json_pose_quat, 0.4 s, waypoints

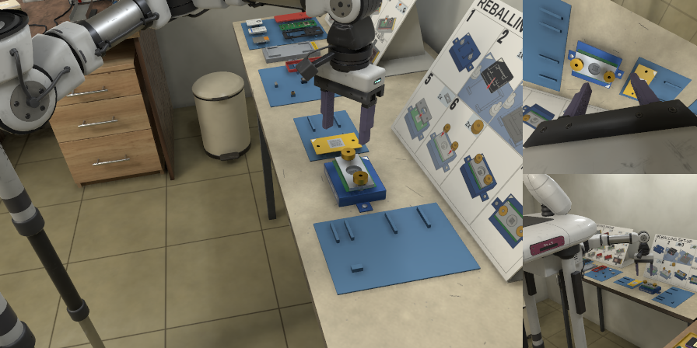R 757 -80 101, -5 -4 -100, -46 89 -1, 70. Base. Camera 459 -745 574, 16 77 -61, 96 -27 -9
{"arm": {"position": [0.757, -0.080, 0.101], "rotation": [0.030, 0.237, -0.971, 0.012], "gripper": 0.070}, "base": [0.000, 0.000, 0.000]}

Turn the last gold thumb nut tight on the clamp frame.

{"arm": {"position": [0.743, -0.076, 0.114], "rotation": [0.107, 0.443, -0.888, 0.057]}, "base": [0.001, 0.000, 0.000]}
